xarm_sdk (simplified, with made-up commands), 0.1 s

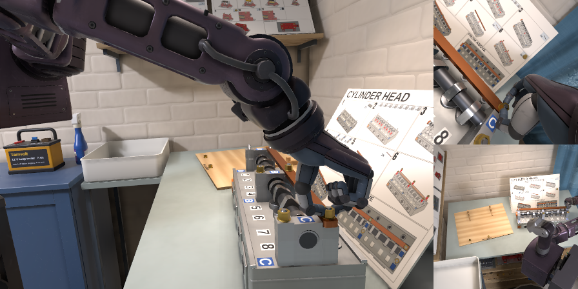R 158 -657 129, 0 0 -100, 77 -64 0, 3, tips 14 28 90, 16 49 92, 6 37 59, -8 34 53, -18 33 48. Base. Camera -168 -767 294, 73 65 -21, 65 -76 -5
arm.set_servo_cartesian([158.3, -657.3, 129.3, -180.0, -0.2, 50.3])
arm.set_gripper_position(30)
arm.move_thumb(14.2, 27.7, 90.2)
arm.move_index(15.8, 49.1, 92.2)
arm.move_middle(5.6, 37.1, 59.2)
arm.move_ring(-8.0, 34.3, 52.6)
arm.move_little(-18.2, 33.4, 48.3)
base.move(0.0, 0.0, 0.0)

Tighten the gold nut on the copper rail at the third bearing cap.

arm.set_servo_cartesian([158.2, -657.1, 129.4, -179.9, -0.2, 50.3])
arm.set_gripper_position(40)
arm.move_thumb(15.7, 25.7, 90.2)
arm.move_index(14.9, 51.6, 92.2)
arm.move_middle(5.6, 37.1, 58.8)
arm.move_ring(-8.0, 34.3, 52.1)
arm.move_little(-18.1, 33.4, 48.4)
